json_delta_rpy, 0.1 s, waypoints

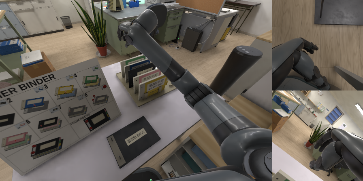R 744 -28 960, 43 13 -90, 79 44 43, 37, tips 17 18 124, 26 71 125, 6 72 125, -15 72 121. L -86 325 283, 69 -11 -72, 56 -54 62, 96, tips 17 13 122, 29 -106 123, 6 -107 125, -18 -107 121. Base. Head -8 48. Camera 128 -11 1223, 66 -9 -74, -14 -99 0

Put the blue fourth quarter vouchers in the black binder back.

{"right": {"position": {"x": -0.5, "y": -55.0, "z": -41.0}, "rotation": {"roll": -1.7, "pitch": 4.4, "yaw": 6.9}, "grip": 0.27, "thumb": {"thumb_x": 0.0, "thumb_y": 4.5, "thumb_z": -1.0}, "index": {"index_x": -0.2, "index_y": -5.5, "index_z": -1.0}, "middle": {"middle_x": 0.0, "middle_y": -5.0, "middle_z": 0.0}, "ring": {"ring_x": 0.0, "ring_y": -5.0, "ring_z": 0.0}}, "left": {"position": {"x": 0.5, "y": 0.2, "z": 0.0}, "rotation": {"roll": -0.1, "pitch": 0.4, "yaw": 0.2}, "thumb": {"thumb_x": -0.1, "thumb_y": -0.1, "thumb_z": 0.0}, "index": {"index_x": 0.0, "index_y": 0.1, "index_z": 0.0}, "middle": {"middle_x": 0.0, "middle_y": 0.1, "middle_z": 0.0}}, "base": {"forward": 0.5, "left": 0.0, "turn_left": -0.1}, "head": {"pan": 0.1, "tilt": 0.0}}
